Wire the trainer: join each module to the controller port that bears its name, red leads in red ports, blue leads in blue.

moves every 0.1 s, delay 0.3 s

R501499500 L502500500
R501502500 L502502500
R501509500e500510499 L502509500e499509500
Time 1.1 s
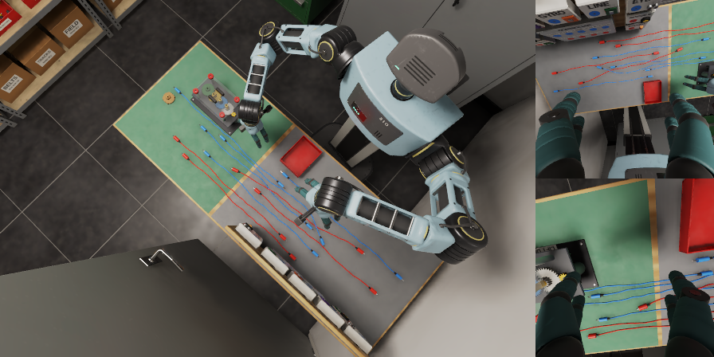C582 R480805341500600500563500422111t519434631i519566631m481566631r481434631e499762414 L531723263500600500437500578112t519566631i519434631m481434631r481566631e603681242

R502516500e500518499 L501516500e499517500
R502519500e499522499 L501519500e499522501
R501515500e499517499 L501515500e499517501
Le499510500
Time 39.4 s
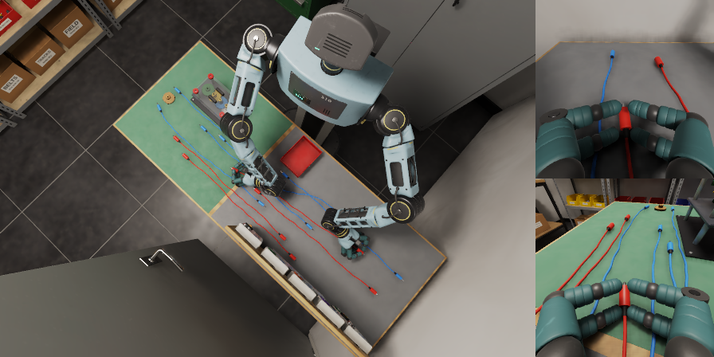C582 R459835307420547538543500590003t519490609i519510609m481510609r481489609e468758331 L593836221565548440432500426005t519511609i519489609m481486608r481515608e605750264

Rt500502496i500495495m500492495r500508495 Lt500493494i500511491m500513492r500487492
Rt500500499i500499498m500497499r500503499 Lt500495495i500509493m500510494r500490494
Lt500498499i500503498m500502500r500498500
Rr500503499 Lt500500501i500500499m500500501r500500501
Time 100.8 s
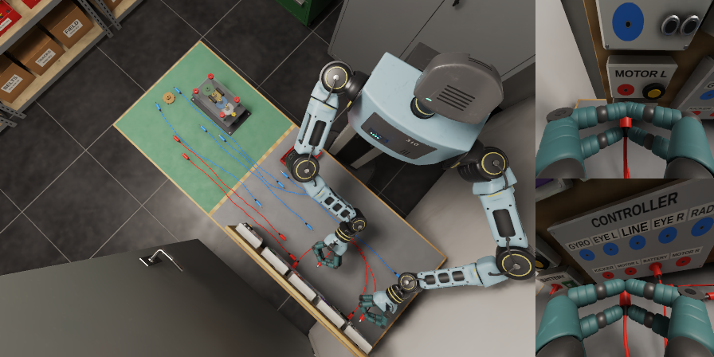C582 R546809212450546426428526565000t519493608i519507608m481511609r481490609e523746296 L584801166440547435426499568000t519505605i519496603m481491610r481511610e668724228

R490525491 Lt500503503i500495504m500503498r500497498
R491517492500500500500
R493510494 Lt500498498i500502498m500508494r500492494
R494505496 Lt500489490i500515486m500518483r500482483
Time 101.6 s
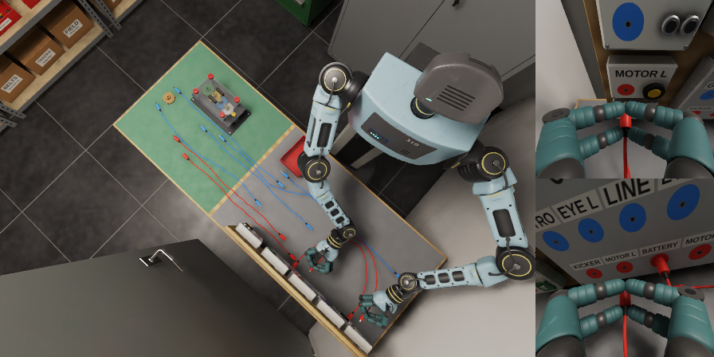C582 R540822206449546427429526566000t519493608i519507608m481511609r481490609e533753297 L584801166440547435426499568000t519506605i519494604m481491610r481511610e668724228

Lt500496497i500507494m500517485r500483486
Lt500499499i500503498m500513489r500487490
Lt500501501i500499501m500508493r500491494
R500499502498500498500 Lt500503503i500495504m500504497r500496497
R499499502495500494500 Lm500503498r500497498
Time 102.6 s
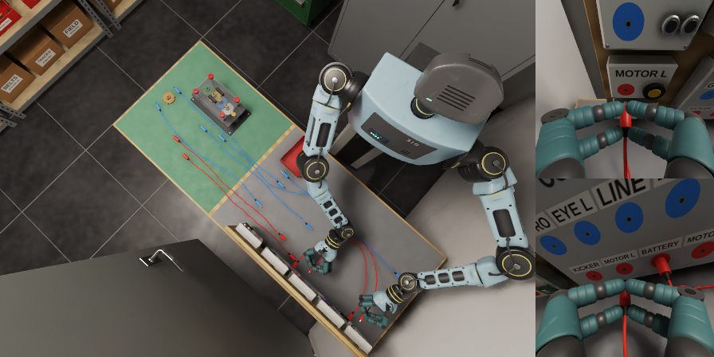C582 R540822205451545425431532565000t519493608i519507608m481511609r481490609e531753298 L584801166440547435426499568001t519509608i519491606m481491610r481511610e668724228

Ri500479476 Lt500491492i500513488m500521478r500478479
Rt500514487 Lt500494495i500509492m500518483r500481484
Rt500514486 Lt500497497i500505495m500515487r500485488
R498499501 L499499501t500500499i500501499m500511492r500489492
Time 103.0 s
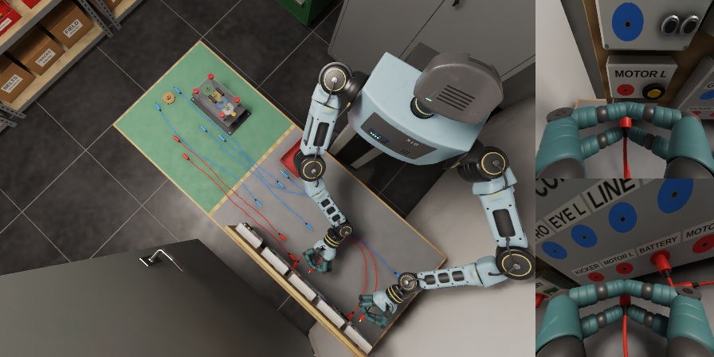C582 R540822205454544423433539563000t519496606i519504606m481511609r481490609e529753298 L584801166440547435426499568000t519505605i519496603m481491610r481511610e668724228

R495499497 L496499498500499500500t500502502i500497502m500506496r500494496
R492499494 L492499494500498499500t500503503i500495504m500503498r500497498
R490499492 L489499492i500496503
R490499492 L489499491500498499500t500497498i500504498m500508493r500492494
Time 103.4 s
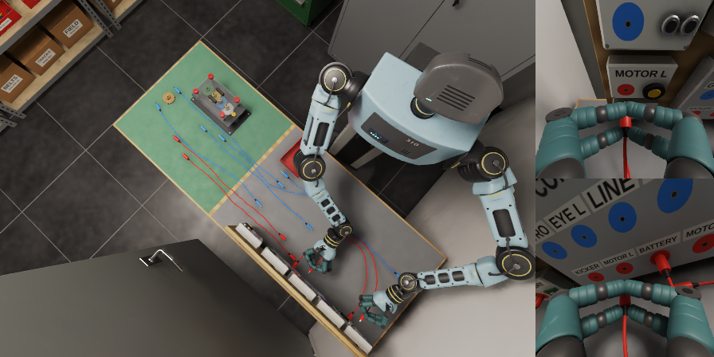C582 R540822205454544423433539563000t519496606i519504606m481511610r481490609e529753299 L584801166440547435426499568000t519506606i519495603m481491610r481511610e668724228

R492499493 L491499493t500488491i500516487m500518483r500482484
R493499494 L493499494t500483483i500522475m500525470r500475471
R494499495 L494499495t500486486i500519479
R493499495 L494499495t500489489i500515484m500523475r500477476
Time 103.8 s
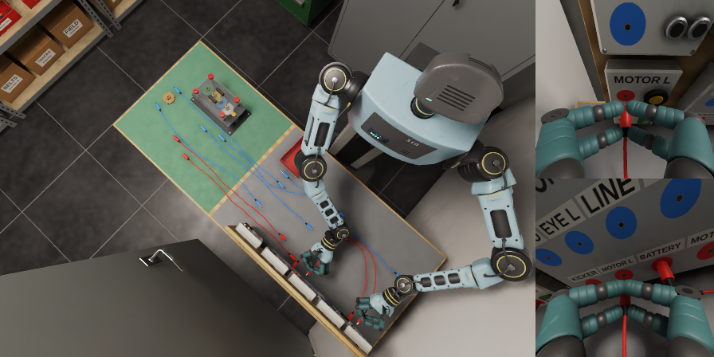C582 R537822202454544423433539563000t519496606i519504606m481511610r481490609e530753298 L581801163442548434425500566000t519508608i519492606m481491610r481511610e664724226

R492499495 L493499495t500492493i500511489m500520480r500480481
R490500494 L492499493t500495496i500508493m500517485r500483486
R488500492 L491500491t500498498i500504497m500513490r500487490
R487501491 L490500490t500501500i500499500m500508494r500491494
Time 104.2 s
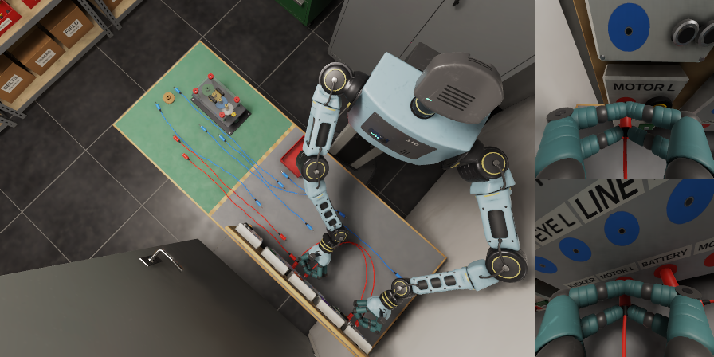C582 R535822200454544423433539563000t519496606i519504606m481511610r481490609e531753298 L579801160442548434425500566000t519505605i519496604m481491610r481511610e661724226

R486501490 L489500490t500503502i500495503m500504497r500496498
R485501490r500526469 L490501491t500503502m500503497r500497498
Lm500503498
Lt500493495i500510493m500514491r500486491
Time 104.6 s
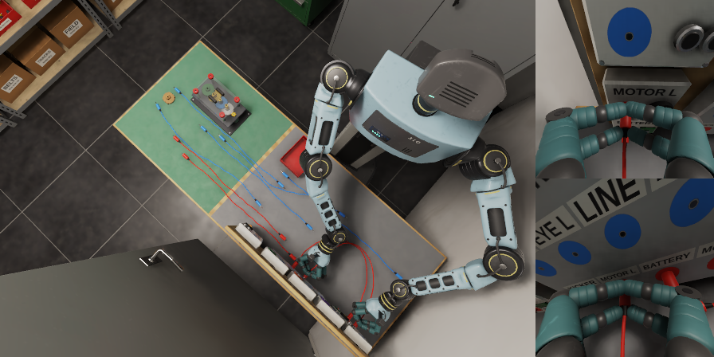C582 R534822199454545423433539563000t519496606i519504606m481510609r481490609e533753298 L578800159442548434425500566000t519506606i519495604m481491610r481511609e658725225

Lt500485487i500519481m500522480r500478480
Lt500483483i500521475m500525472r500475472
Lt500488488i500516483m500524476r500476476
Lt500491492i500513488m500521481r500479481
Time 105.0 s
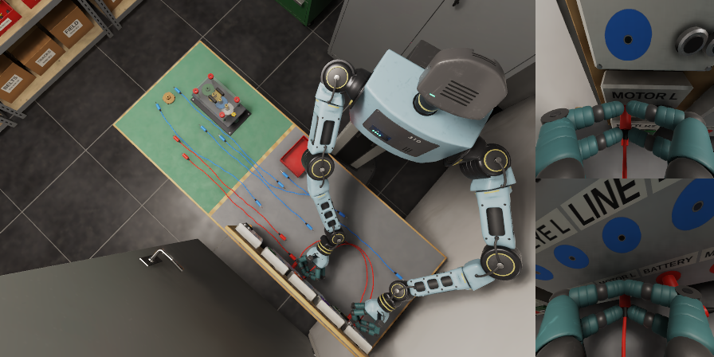C582 R533822198454545423433539563000t519496606i519504606m481511609r481490609e534754298 L577801158442548434425500566000t519507607i519493605m481490608r481511608e657725225

Lt500494495i500509492m500518486r500482486
Lt500497497i500505495m500515490r500485490
R490501494t500513488i500481479m500476473r500524473 Lt500499498i500503496m500513491r500487491
R491501495t500504496i500491491m500484486r500515486 L494501495t500506501i500495501m500506496r500493496
R492501497t500494501i500505500m500498497r500501497 L495501496t500514504i500485505m500498500r500501500
R494501499t500490503i500511503m500504500r500495500 L497501498t500516504i500483506m500495501r500504501
R497499502i500510503m500505501r500495501 L500500502t500510502i500488504m500494502r500504502
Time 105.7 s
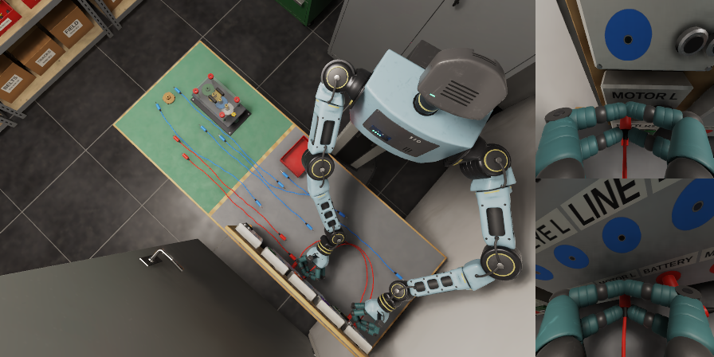C582 R533822198454545423433539563000t519495606i519504606m481511609r481490609e534754298 L577801158442548434425500566000t519506605i519495603m481490608r481511608e657725225

R502497507m500506502r500494502 L504497506t500502501i500495502m500494503r500505504
R508493513m500505502r500495503 L510493513t500498500i500500501m500495502
R515487520500500500500e481491499 L517486519t500497500i500502501m500499501
R517480527500501500500t500490501i500510501m500514501r500490501 L521481526500499500500t500507500i500494500m500491500r500509500
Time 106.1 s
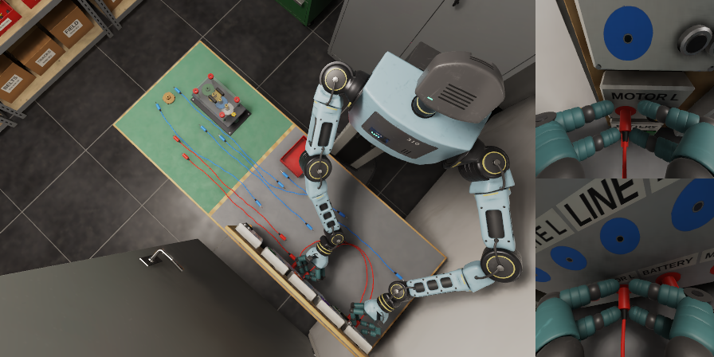C582 R532823198454545423433539563010t519486609i519513608m481513608r481487607e533753298 L576801158442548434425500566025t519521609i519480608m481486608r481514608e658725225

R514475534501503501500t500490500m500514500r500492500 L523478530500496500500t500507500m500492500
R503474539503507501500t500493500i500508500m500507499 L520479530500491501500
R487474543505511502500m500500499 L516483528500485501500t500501500i500498500
R473475546506514503500 L513487527500481500500
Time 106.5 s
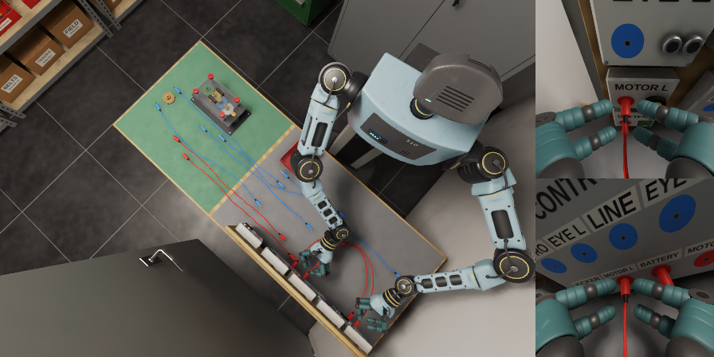C582 R537818204453545424433539564022t519480610i519519609m481522610r481479610e526751298 L582797164443548434424500565029t519523609i519478609m481480610r481520610e665721226

R465476548507516504500 L511490526500478499500
R462476548507517504500 L511491527499477499500
R461476549508517504500 L511491527499476499500i500500501
R461475549508517504500 L512491527500475500500t500499500
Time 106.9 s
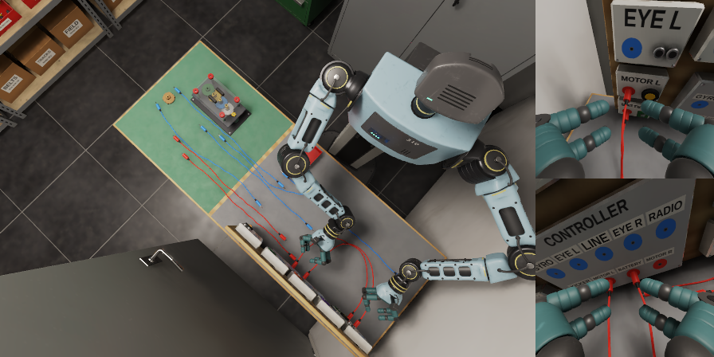C582 R532810219444547432441534573032t519476609i519524609m481525609r481476610e515746300 L588791173455548425414499551033t519525609i519475609m481476609r481525610e671717228

R461476549508518504500 L511491527500475500500
R461476549508518504500 L511492527500475500500
R461476549508518504500 L510491527499476499500
R461476549508518504500 L510491528499476499500
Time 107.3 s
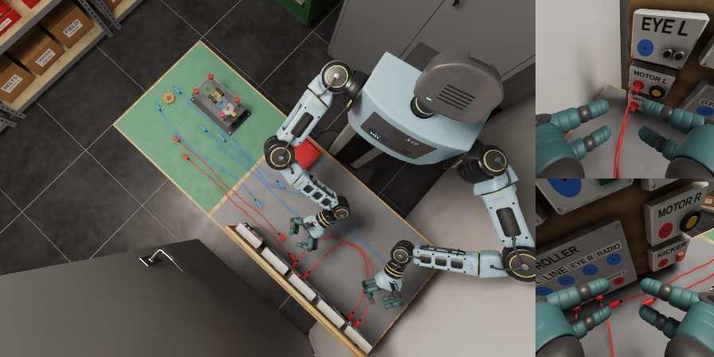C582 R519802235430550448454525585032t519476609i519524609m481525609r481475610e504742305 L593788181477548415403500526033t519525609i519475609m481476609r481525610e668717227

R462476549507518504500 L510491528499475499500
R462476549508518504500e479486521 L510491529500475500500
R462476549508518504500e480470515 L510491529500475500500
R463476548508518504500e483458509 L511491528500476500500
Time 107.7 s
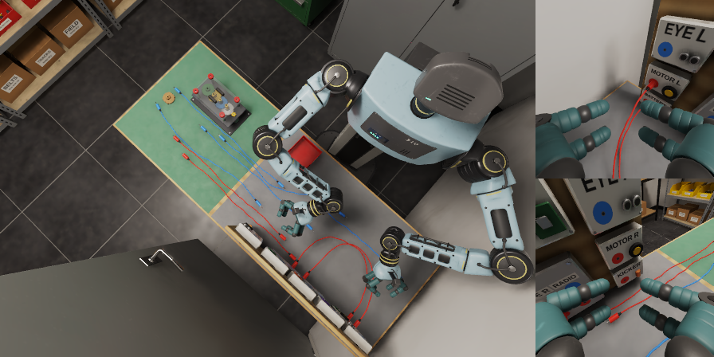C582 R506794252420551468471515595032t519476609i519524609m481525609r481475610e495738312 L597785190502547412400500498033t519524609i519475610m481476609r481525610e661719225

R464476547507517504500e486451507 L510492528500476499500e468497497
R469479542507516504500e490458508 L509493524499479499500e463482496
R476484533505512503500e494469506 L507494518499484499500e467476498
R485490522504509502500e496482505 L505495512499489500500e476483500
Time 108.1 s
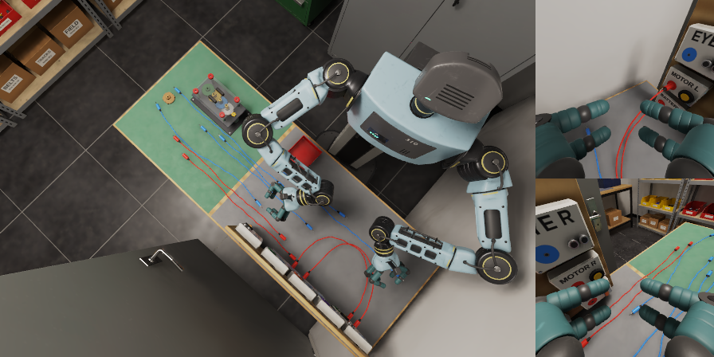C582 R493786268414549488490506599032t519476609i519524609m481525609r481475610e487729319 L601782200526548416405500470033t519524609i519475610m481476609r481525610e653722224

Re499491502 Le488491499
R498497505
hold
hold
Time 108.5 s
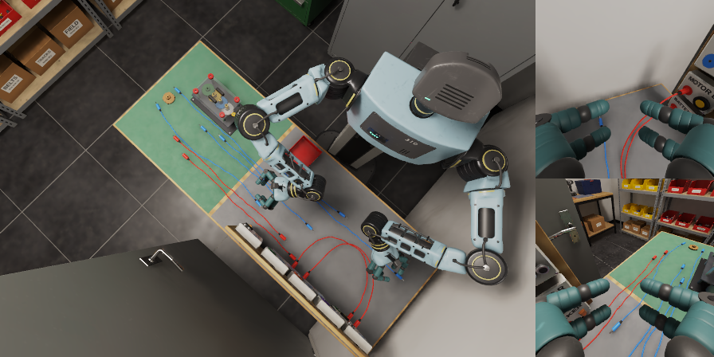C582 R485781279412547502502501600032t519476609i519524609m481525609r481475610e484717321 L603781206541547421411500454033t519524609i519475610m481476609r481525610e643717223

hold
hold
hold
R501500500
R502500500
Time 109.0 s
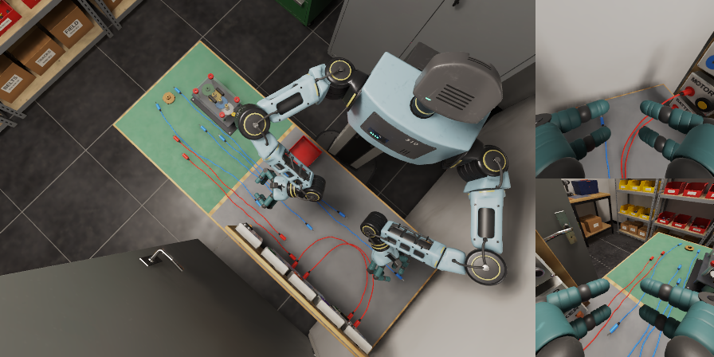C582 R485780280411546504504500600032t519476609i519524609m481525609r481475610e484716322 L604781206542547422412500453033t519524609i519475610m481476609r481525610e641716223

hold
hold
hold
B500499499
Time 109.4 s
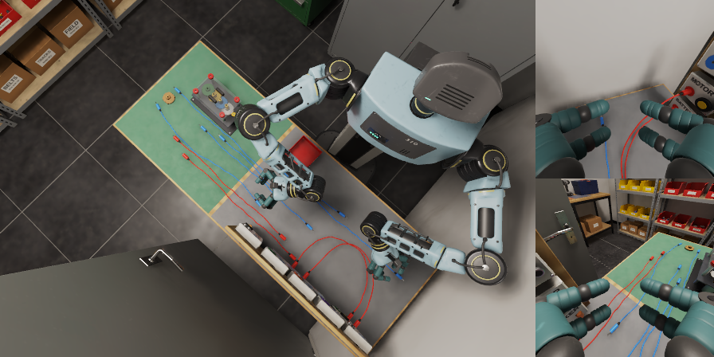C582 R485780279411546504504500600032t519476609i519524609m481525609r481475610e484716321 L604781206542547422412500453033t519524609i519475610m481476609r481525610e641716223

B500492495
B501479486
B502465476
B502454468
B502448465
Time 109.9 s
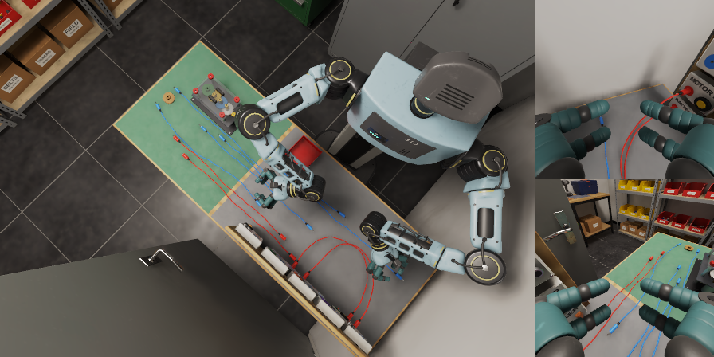C582 R484780280411546504505500600032t519476609i519524609m481525609r481475610e483717323 L602781206541547422412500453033t519524609i519475610m481476609r481525610e640716223

B502448465
B502453468
B501462473
B501475482
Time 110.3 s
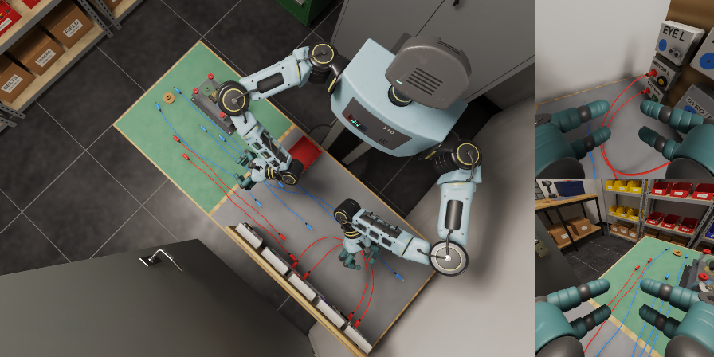C582 R463781301412546512513500599032t519476609i519524609m481525609r481475610e466716343 L574781216534547418408500461033t519524609i519475610m481476609r481525610e613716230

B500490493
hold
hold
hold
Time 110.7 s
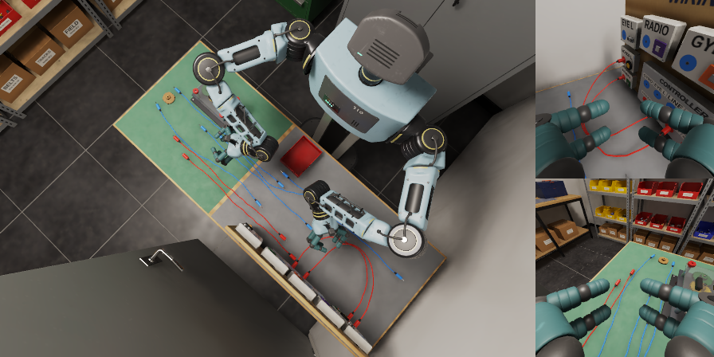C582 R445781321414547519521500598032t519476609i519524609m481525609r481475610e453717362 L550780228528546416405500469033t519524609i519475610m481476609r481525610e591716238

hold
hold
hold
hold
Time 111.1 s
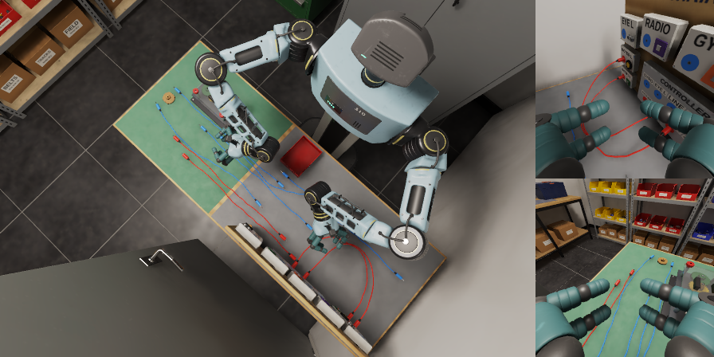C582 R447780320413546519521500598032t519476609i519524609m481525609r481475610e453717362 L551781227527547416405500469033t519524609i519475610m481476609r481525610e591716238

hold
hold
hold
hold
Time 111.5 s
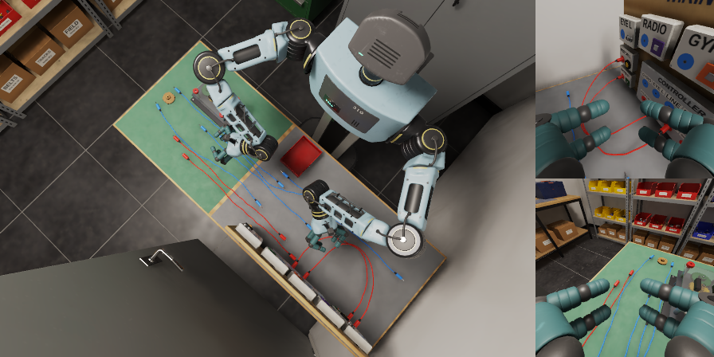C582 R446781321413546519521500598032t519476609i519524609m481525609r481475610e452717362 L550780228527547416405500469033t519524609i519475610m481476609r481525610e590716238

hold
R496506504499503501500t500489508i500511509m500511509r500489508 L497507506500497500500e489505503
R490514507498507501500t500481519i500518521m500517521r500483521 L493516512500493500500e476510507
R482525512497512502500t500481519i500515519m500515519r500485519 L487529520500488500500e460518514
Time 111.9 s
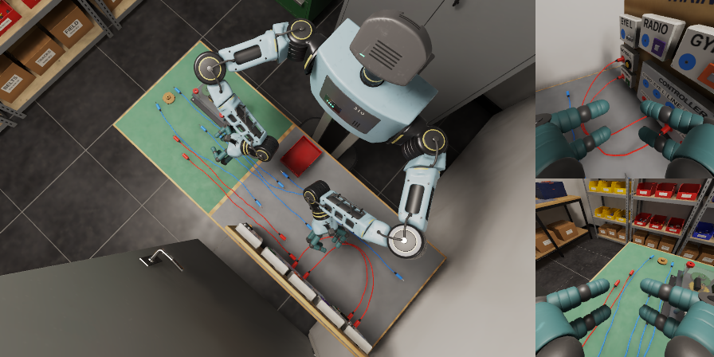C582 R446780321413546519521500598032t519476609i519524609m481525609r481475610e453717362 L550781228527547416405500469033t519524609i519475610m481476609r481525610e590716238

R475533515495515502500t500489512i500513513m500513513r500487513 L481538526500485500500e451524521
R471539518494518502500t500496505 L477545531500482500500e449534528
R469542519494520502500i500504502m500504502 L476548534500481500500e449535535
R469544520494521503500 L477550536501480501500e451536541
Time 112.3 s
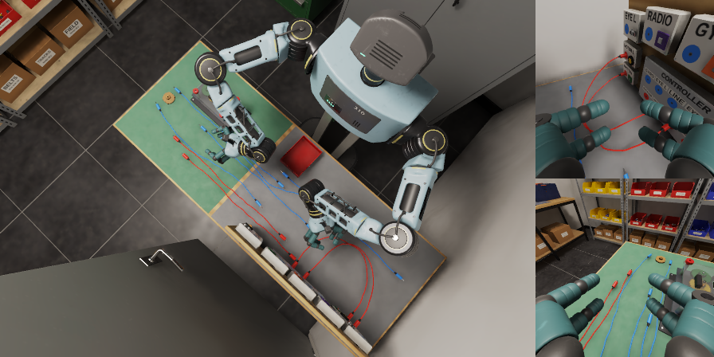C582 R443784322414546524528502596064t519459626i519539626m481539626r481461626e453719362 L548785231533547418407500462033t519524609i519475610m481476609r481525610e584719240

R470544520494520503500 L478551535501480501500
R472544519494518503500 L481550531501482501500
R474543517495515502500 L485549525501485501500
R479540514496511501500 L492544515500489501500
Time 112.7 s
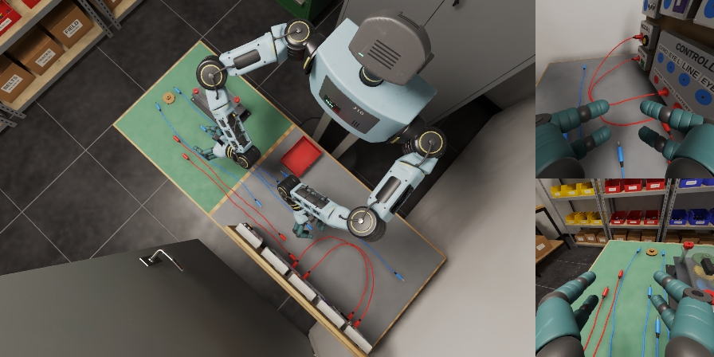C582 R432799329421545540549509587075t519455631i519546631m481546631r481454631e453727363 L540802241551546427418500443033t519524609i519475610m481476609r481525610e566731251

R484535512497507501500 L499538507500493501500
R491527508 L503528500
R495518505 L505519497
R499509502499500500500 L504510497
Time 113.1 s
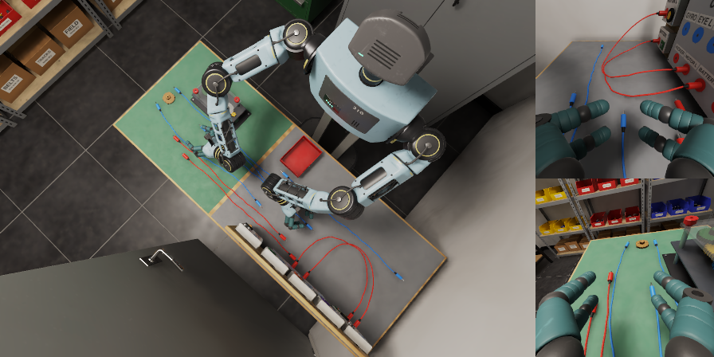C582 R423814335428546553565515575075t519455631i519546631m481546631r481454631e456737362 L534819251565546439431501428033t519524609i519475610m481476609r481525610e557745267

hold
R501500500
hold
hold
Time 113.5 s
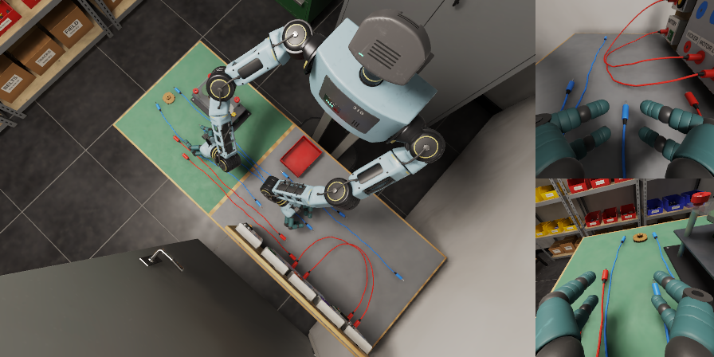C582 R420822337430546555567516572075t519455631i519546631m481546631r481454631e458741361 L535826251566546441433500426033t519524609i519475610m481476609r481525610e556751273

hold
hold
R502498499 L503500499
hold
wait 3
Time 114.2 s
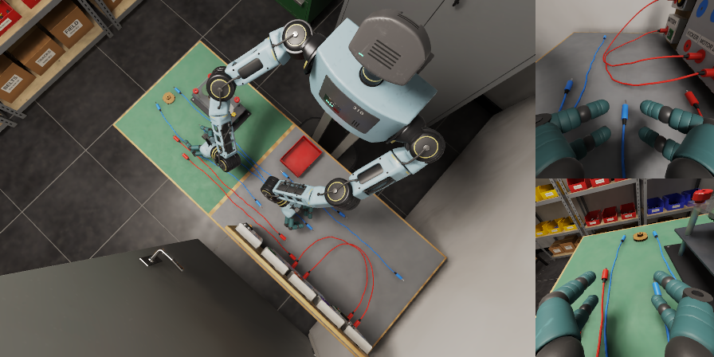C582 R420822337430546554567517572075t519455631i519546631m481546631r481454631e458741361 L535827251566547441433500426033t519524609i519475610m481476609r481525610e556751273

R504505506
R506511512
R507516516
R507517516
R505516512500499500500
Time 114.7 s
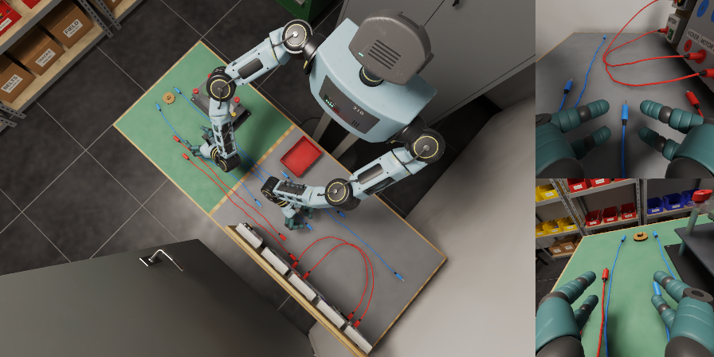C582 R420822337430546554567517572075t519455631i519546631m481546631r481454631e458742361 L536827250566547441433500426033t519524609i519475610m481476609r481525610e556751273

R504514507
R501510501
R499506497
R494503492
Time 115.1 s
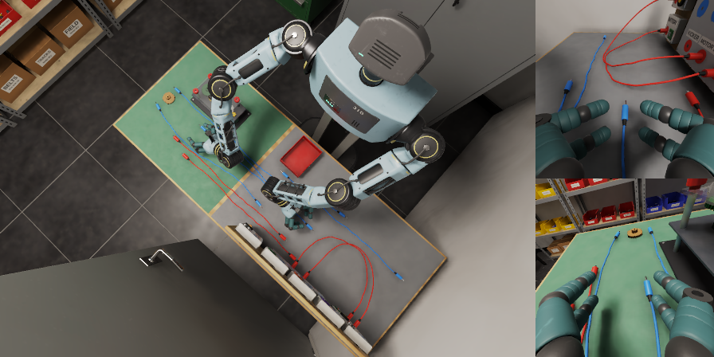C582 R422828343430546554567517573075t519455631i519546631m481546631r481454631e459745363 L536827251566547441433500426033t519524609i519475610m481476609r481525610e556751273

R489500487
R487499485500500500500
R489497487t500503497i500495495m500494497r500504496
R495493494500500500500t500512486i500486484m500485485r500513485
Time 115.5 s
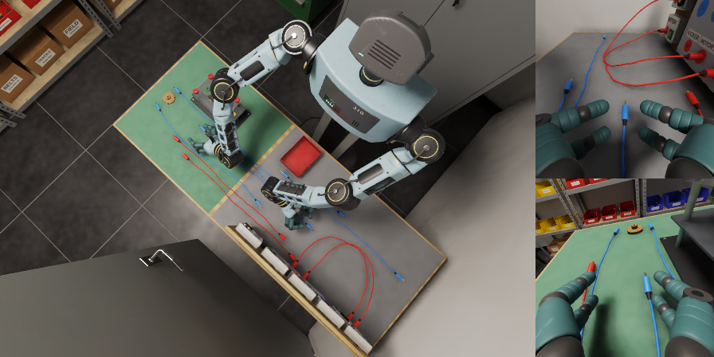C582 R421831342430546554566516573075t519455631i519546631m481547631r481454631e460747362 L536827250566547441433500426033t519524609i519475610m481476609r481525610e556751273

R503488502501500498500t500516482i500484482m500483482r500516482
R511488511505500495500t500513485i500487485m500487485r500513485
R516490517508500493500t500508490i500491490m500491489r500509489e492490507
R516494518509500492500t500502499i500497499m500497499r500503499
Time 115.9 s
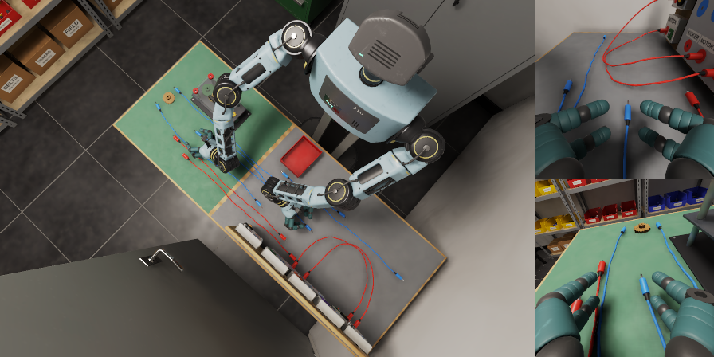C582 R417830338430546554567516573064t519460627i519540626m481541627r481459627e462747359 L535827250566547441433500426033t519524609i519475610m481476609r481525610e556751273

R514496515508500493500t500510495i500484492m500484492r500516492
R509498510t500502498i500498498m500498498r500502498
Ri500501498
Rm500505500r500495500
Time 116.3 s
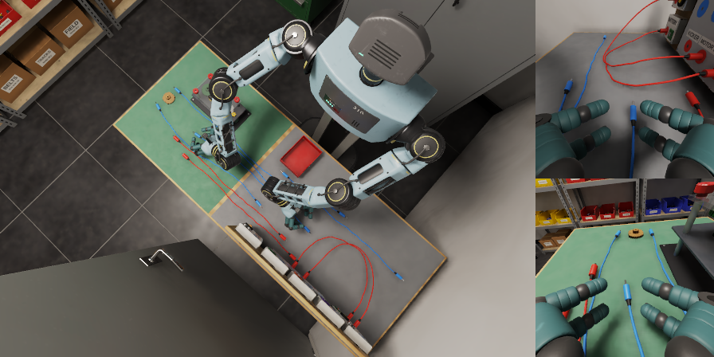C582 R421827342433547557567506574036t519473611i519526612m481527612r481473612e459744362 L536827251566546441433500426033t519524609i519475610m481476609r481525610e556751273

Ri500503500
hold
hold
R497502501500498500500t500505500i500495500m500495500r500505500 L503503495500501501500t500495500i500510500m500505500r500490500
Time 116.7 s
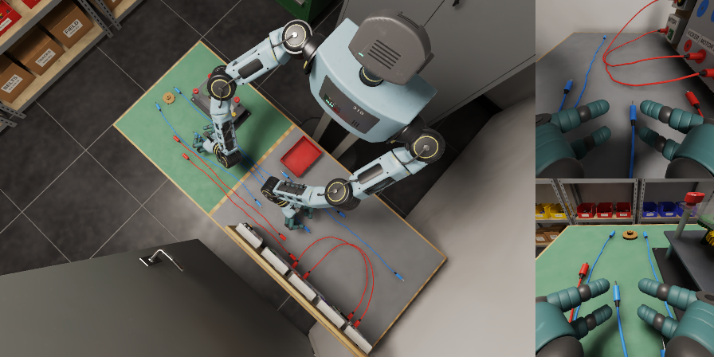C582 R423827345435547559567500574031t519476609i519523609m481523609r481476610e458743363 L535827250566547441433500426033t519524609i519475610m481476609r481525610e556751273

R493506502500495500500 L505507490500502501500
R489509503500493500500t500505500i500495500m500495500r500505500 L507510485500503500500t500495500i500506500m500505500r500494500
R487511503500492500500t500505500i500495500m500495500r500505500 L507511484501503500500t500495500i500503500m500505500r500497500
R488511503500492500500t500501500i500499500m500499500r500501500 L507512485501503500500t500499499i500502499m500501499r500499499
R490511502500493501500t500506496i500492495m500491495r500509495 L506511487t500496497i500508495m500507496r500492495
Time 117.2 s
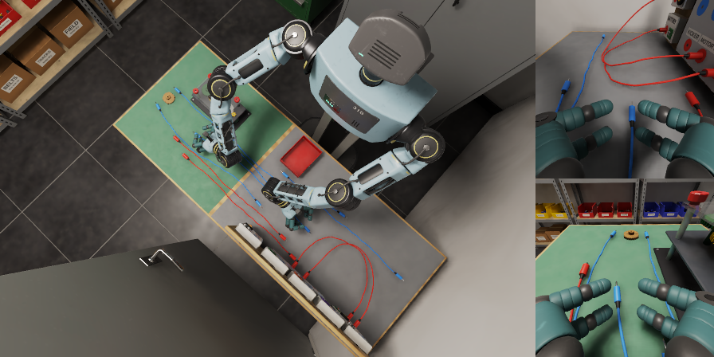C582 R422828345434547558566500575025t519479609i519521609m481521609r481479609e459744363 L536828249565547440432500426023t519521609i519482610m481479609r481518610e557751272

R494510501t500502500i500497500m500497500r500503500e505510502 L505511491t500498500i500501500m500503500r500499500
R498509501t500505497i500492495m500492495r500508495e506512502 L503510496500501501500t500496498i500505497m500506497r500495497
R500508501t500499502i500501502m500501502r500499502 L502508499t500493496i500508494m500509494r500491494
R501506501t500499501 L501506501t500500501i500497501m500499501r500502501
